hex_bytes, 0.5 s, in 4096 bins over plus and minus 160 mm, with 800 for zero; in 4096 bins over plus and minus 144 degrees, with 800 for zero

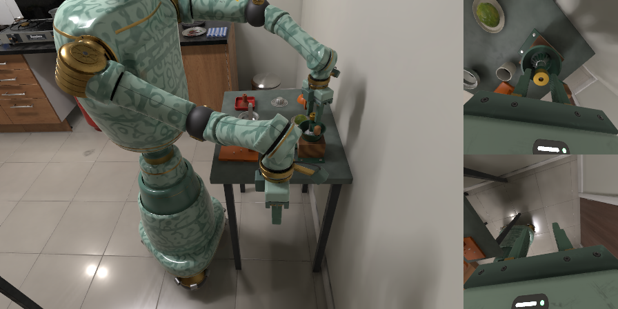R 61 554 415, 1 100 -2, -10 -2 -99, 46. L 245 616 864, -1 100 1, 40 1 -92, 38. Base. Camera 1546, -5 67 74, 100 8 0

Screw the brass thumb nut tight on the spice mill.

8008008008008008009437FA8057F8802804A0CFFF800800800
